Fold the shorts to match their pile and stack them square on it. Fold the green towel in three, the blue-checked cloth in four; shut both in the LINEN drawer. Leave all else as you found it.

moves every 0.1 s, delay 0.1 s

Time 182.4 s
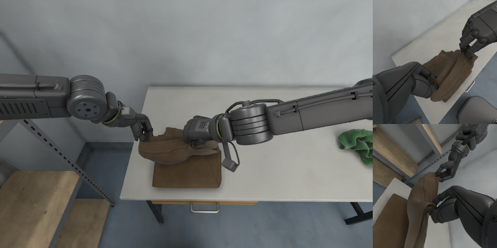C548 R505599321495596526407487533000t514537603i519551606m500547606r490541602l477542592e599533297 L471599321526589462471470409000t509456600i518450606m501449607r489457602l476456592e390531281 E500549

R501502493
hold
hold
hold
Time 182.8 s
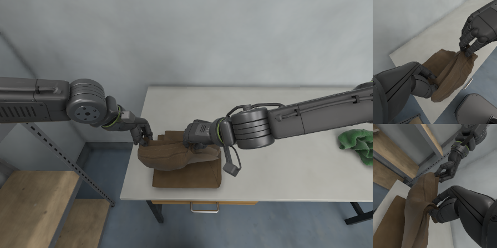C548 R505600319495597524407487533000t514537603i519551606m500547606r490541602l477542592e600535296 L471600319525588460470468410000t509456600i518450606m501449607r489457602l476456592e389531281 E500549

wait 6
R501500497499500501500 L500500496
R502501495498500501500 L500501494499500500500
R502502492497499502500 L500502492498501500500
R502502490496499502500 L500502490
R501502489495498503500 L500502488498501501500
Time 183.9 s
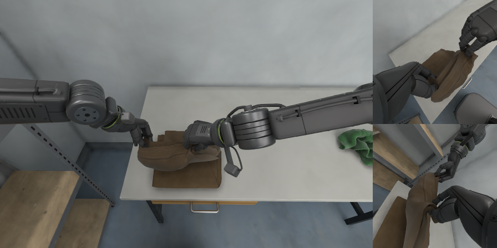C548 R505600318494597523407486533000t514537603i519551606m500547606r490541602l477542592e601535296 L471600318525588460470467410000t509456600i518450606m501449607r489457602l476456592e389531281 E500549

R501502488495498503500 L500502488497501501500
R501503488495498503500e504499497 L500503488497501501500
R501503488495499502500 L500503488497501501500
R501502488495499502500 L500503488498501501500
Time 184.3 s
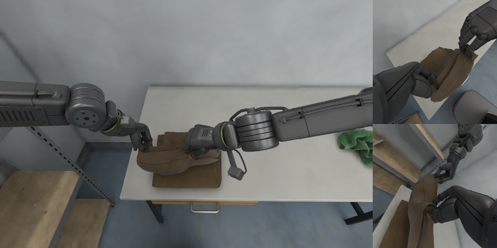C548 R505601315490598517406485531000t514537603i519551606m500547606r490541602l477542592e602536295 L471601314524587456469464412000t509456600i518450606m501449607r489457602l476456592e389532281 E500549

R501502488495498502500 L499502488498501501500
R501502488495498503500 L500502488497501500500
R501503488495498503500 L500502488497501500500
R501503489496499503500 L500502489
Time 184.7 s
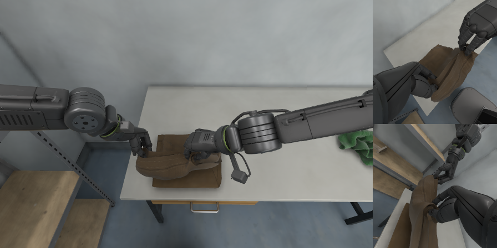C548 R505602311487598511406484530000t514537603i519551606m500547606r490541602l477542592e603535294 L471602311523586454469462413000t509456600i518450606m501449607r489457602l476456592e388532280 E500549

R501502490496499502500 L500502490498501501500
R501501492497499501500 L500501492e498506500
R501501494498499501500 L500501494e497508500
R500500496
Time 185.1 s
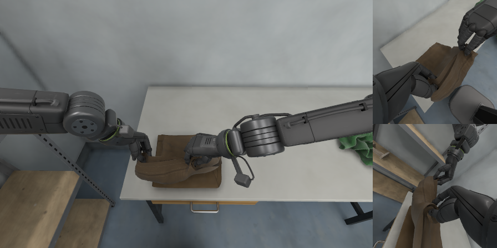C548 R505603308484598507406483530000t514537603i519551606m500547606r490541602l477542592e604537293 L471603308522585452468460414000t509456600i518450606m501449607r489457602l476456592e388533280 E500549

hold
R500499498499500500500
hold
L500499498
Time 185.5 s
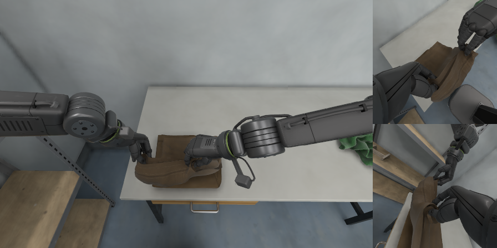C548 R505603307483598505406482529000t514537603i519551606m500547606r490541602l477542592e604537293 L471603307522585451468459415000t509456600i518450606m501449607r489457602l476456592e387535280 E500549

hold
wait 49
R501500497 L500500498499500500500
R501500496498500501500 L500500496
R500499494497499501500 L500500495499501500500
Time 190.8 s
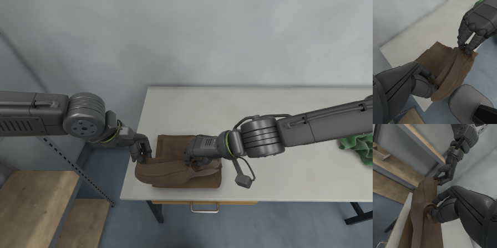C548 R505603307483598505406483529000t514537603i519551606m500547606r490541602l477542592e604537293 L471603307522584451468459415000t509456600i518450606m501449607r489457602l476456592e387535280 E500549

R500499492496499501500 L500499494499501500500
R500499491495499501500 L500499493498501501500
R500499491495499502500 L500500493
R500499491495499502500 L500500493
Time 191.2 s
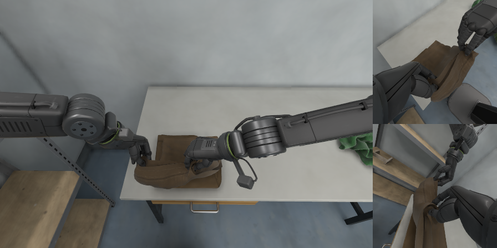C548 R505603305482598500406483529000t514537603i519551606m500547606r490541602l477542592e604536293 L471603305521583449467457416000t509456600i518450606m501449607r489457602l476456592e387535280 E500549

R500499491495499502500 L500500493499501500500
R500500490495499501500 L500500493498501500500
R500500490494499501500 L500500493
R500500490494500501500 L500500493498501500500
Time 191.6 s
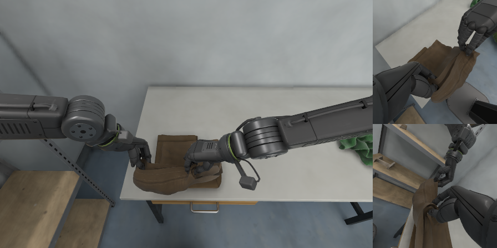C548 R505603302480598494406483529000t514537603i519551606m500547606r490541602l477542592e604535293 L471604303520583448467455417000t509456600i518450606m501449607r489457602l476456592e387535279 E500549

R500499491495500502500 L500500493
R500499492496499502500e497492500 L500500493498500501500
R501499492496499501500e497491500 L500499494
R500499494497499501500e496491501 L500499495
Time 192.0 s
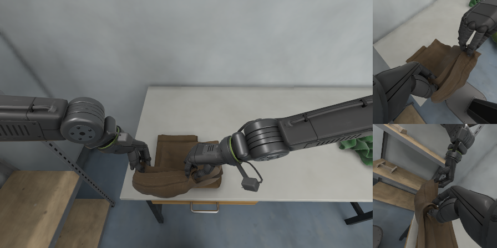C548 R505603299478597488406482530000t514537603i519551606m500547606r490541602l477542592e604533292 L471604301520582446467454418000t509456600i518450606m501449607r489457602l476456592e387535279 E500549

R500500494e498495501 L500499497499501500500
R500500496498500500500e496496502 L500500498
R500500497499500500500e498497501
Re498498501
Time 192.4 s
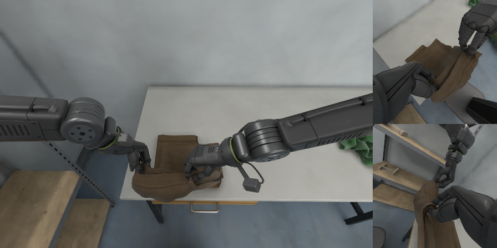C548 R505603298478596485406483530000t514537603i519551606m500547606r490541602l477542592e603532293 L471604300519581445466453419000t509456600i518450606m501449607r489457602l476456592e387535279 E500549

hold
hold
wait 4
R500504502501500499500 L500503501501500500500
R500508508504500499500 L500508503502499500500
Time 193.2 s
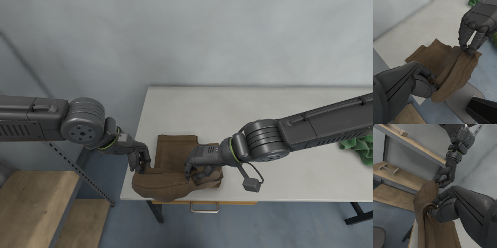C548 R505603298478596485406483530000t514537603i519551606m500547606r490541602l477542592e603532293 L471604300519581445466453419000t509456600i518450606m501449607r489457602l476456592e387535279 E500549

R501514515506500498500 L500513509502499500500
R501516522509500498500 L500515514503499500500
R501515526510501497500 L500514521504499499500
R501512529512502497500 L500511525505499499500
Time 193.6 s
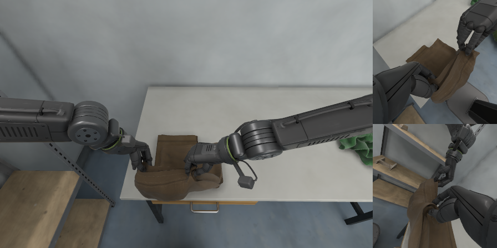C548 R505608304480598492406483528000t514537603i519551606m500547606r490541602l477542592e603535294 L471608304520582447467455417000t509456600i518450606m501449607r489457602l476456592e388537281 E500549

R501508531512502496500 L500508530505498499500e508501510
R501506532512503496500 L500506533505498499500
R501506533512503497500m504486493 L501506535505498500500
R501507533511503497500 L501506535505498500500
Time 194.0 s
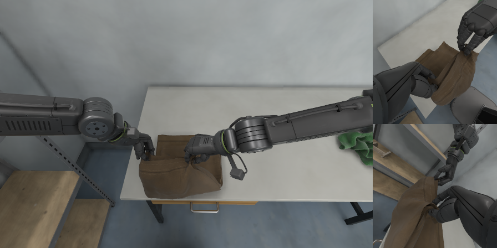C548 R505611314483598505405483528000t514537603i519551606m500547606r490541602l477542592e601540296 L471611313522585451468459415000t509456600i518450606m501449607r489457602l476456592e390538284 E500549

R501507533510502498500 L501506534505499500500
R502506533509502499500 L501505534505499501500
R502506533509502499500 L501506533504499501500
R502507532509502499500 L501507533504498501500e514503514
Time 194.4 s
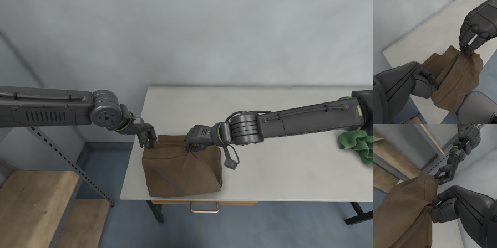C548 R505614328486597518406481528000t515537603i519551606m502547606r490541602l477542592e600544298 L471614327522587457469464412000t509456600i518450606m501449607r489457602l476456592e394540288 E500549

R502509531508502500500m502485492 L501509532504498501500e516504515
R501511531506502500500 L501510532504499502500e517503515
R501514531505502500500 L501513531504499502500
R501516530505502500500t504535476 L501515530
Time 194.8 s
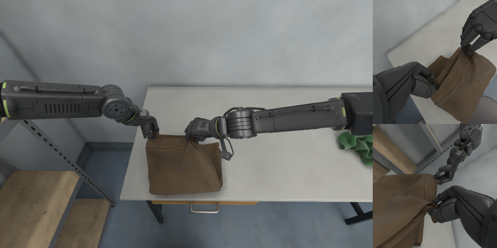C548 R506618339487596526406479528000t515537603i519551606m502548606r490541602l477542592e597547300 L471618339521589460471467410000t509456600i518450606m501449607r489457602l476456592e399541293 E500549

R501518529505502500500 L500518529503499501500
R501520528505502500500 L500520528
R502521527 L500521527503500501500
R501522525504501501500r500499500l500499500 L501521526503500502500
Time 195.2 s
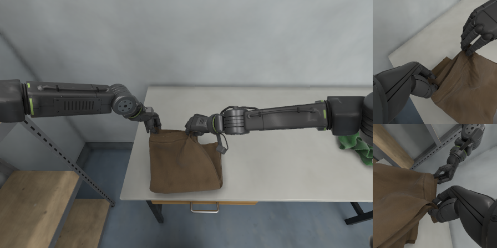C548 R505624350487594531407478529000t515537603i520551606m502548606r490541602l477542592e594552302 L471624350521590463472469409000t509456600i518450606m501449607r489457602l476456592e404545298 E500549

R501523524503501501500 L501522525503499502500
R501524524503502501500 L501523524503499502500
R502525523503502501500 L500525523
R502526522503502501500 L500526522503500501500e522520510
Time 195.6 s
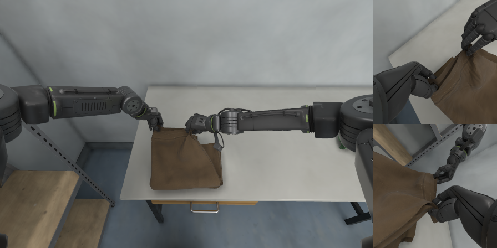C548 R505633359487593535408476529000t515537603i520551606m502548606r490540602l477541592e589559304 L472633359519592465473470408000t509456600i518450606m501449607r489457602l476456592e410551302 E500549

R501527520503502501500 L500527521503499501500
R501528519503502501500 L501528519503499502500
R501529518 L501528518
R502529516502502502500 L501529517502500503500
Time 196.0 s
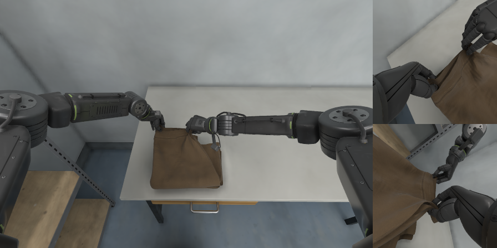C548 R505641366486592537408474530000t515537603i520551606m502548607r490540602l477541592e584567305 L471641365518593467474472407000t509456600i518450606m501449607r489457602l476456592e417559305 E500549

R502527514 L500527514
R502524511501502502500 L501524511
R501518508 L501518508501500502500m503516492
R501513505501501501500 L500513505
